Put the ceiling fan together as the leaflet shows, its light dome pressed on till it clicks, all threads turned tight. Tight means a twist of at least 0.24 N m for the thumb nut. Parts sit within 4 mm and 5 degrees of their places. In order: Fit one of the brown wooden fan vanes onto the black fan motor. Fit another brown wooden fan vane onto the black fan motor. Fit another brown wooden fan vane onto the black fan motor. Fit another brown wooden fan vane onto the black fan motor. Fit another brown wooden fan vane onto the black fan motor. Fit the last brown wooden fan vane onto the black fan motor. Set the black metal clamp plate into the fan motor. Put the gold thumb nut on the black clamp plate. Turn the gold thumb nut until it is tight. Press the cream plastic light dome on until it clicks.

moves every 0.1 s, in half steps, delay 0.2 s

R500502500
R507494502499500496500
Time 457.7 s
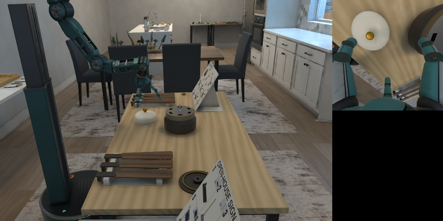C522 R462641646514599496548490413148t500416653i573542653m427542653e398583644

R515484505498500491500
R519480518497496484500
R520480535493488477500
R513488555488476471500
R502496570484464469500
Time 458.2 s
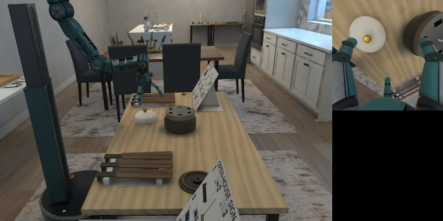C522 R466638648522597495549484414148t500416653i573542653m427542653e397584645

R492500582481452469500
R484498588479446470500
R477496589480442475500
R471494589480440477500
R467494590479438479500
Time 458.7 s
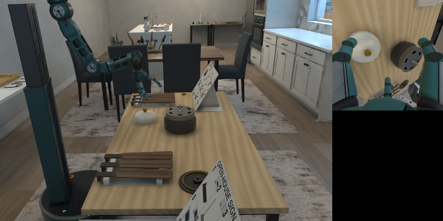C522 R465635668550587494569456443148t500416653i573542653m427542653e386590654

R464492590479438479500
R463490588479440482500
R463488585479440482500
R460488585479438482500
R460488585479438482500
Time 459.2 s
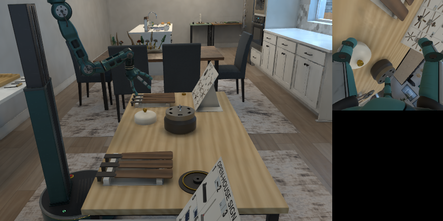C522 R457632692564576510577436496148t500416653i573542653m427542653e375593661

R460486585477438483500
R460484585477438483500
R457480585477438483500
R456480584477440483500
R458482582477440483500
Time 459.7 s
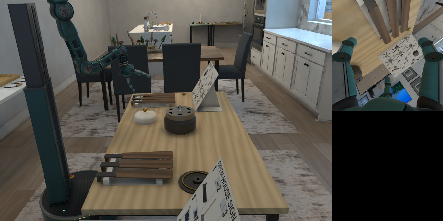C522 R446627715564570532553430548148t500416653i573542653m427542653e369594665

R461482580477440483500
R463484573478444484500
R466484564483450486500
R471488552485460489500
R479492540488468489500
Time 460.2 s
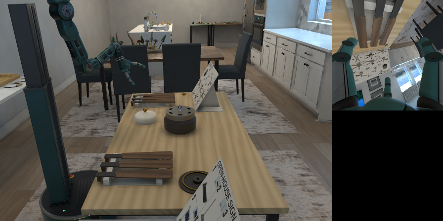C522 R436622736553570549508439579148t500416653i573542653m427542653e368593671

R487494527492478494500
R492498515496488495500
R497500505499496498500
hold
hold
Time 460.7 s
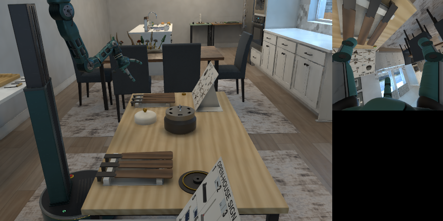C522 R431620744546571554486446583148t500416653i573542653m427542653e368592675

hold
hold
R500504500
R500506500
hold
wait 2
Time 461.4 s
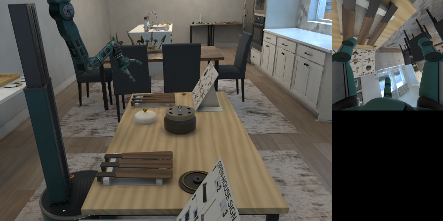C522 R431620744546571554486446583148t500416653i573542653m427542653e368592675

B503500499
B511500496
B523500492
B534500487
B545499483
B553499480
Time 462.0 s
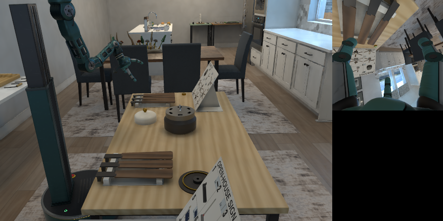C522 R433620744547570553487446583148t500416653i573542653m427542653e372592676

B560499479
R504502499 B565499478
R502502499 B568498475
B569498474
B568498476
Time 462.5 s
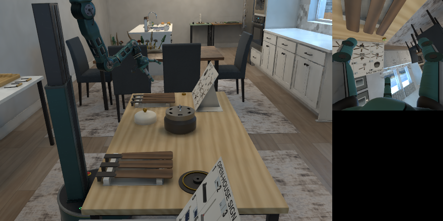C522 R470620742550571550493446584148t500416653i573542653m427542653e402592678

B565499479
B560499480
B552499481
B543499483
B534499488
